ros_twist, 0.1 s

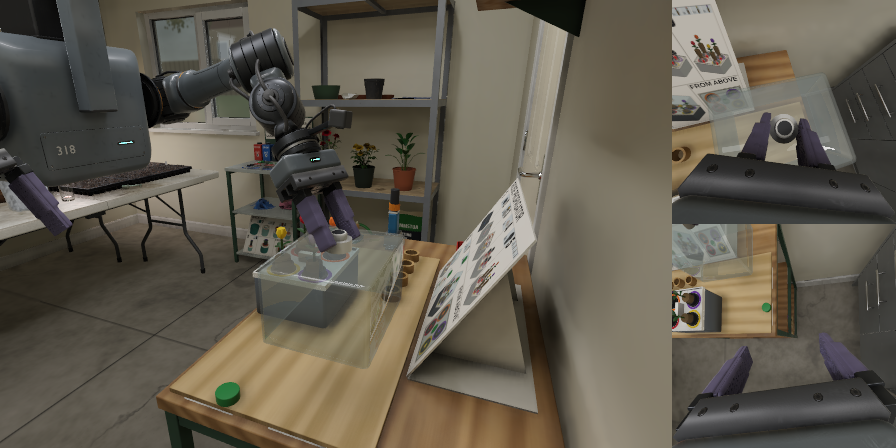R 383 -334 286, 44 21 -87, 16 -98 -15, 94. L 670 -105 255, 54 -24 -81, -41 -91 -1, 37. Base. Camera 850 -554 436, -36 88 -32, 93 38 0

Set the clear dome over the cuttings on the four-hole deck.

right_twist: {linear: {x: 0.000, y: 0.000, z: 0.000}, angular: {x: 0.00, y: 0.00, z: 0.00}}
right_gripper: {position: 0.094}
left_twist: {linear: {x: -0.069, y: 0.092, z: 0.200}, angular: {x: 0.00, y: 0.00, z: 0.00}}
left_gripper: {position: 0.027}
cmd_vel: {linear: {x: 0.000, y: 0.000}, angular: {z: 0.00}}
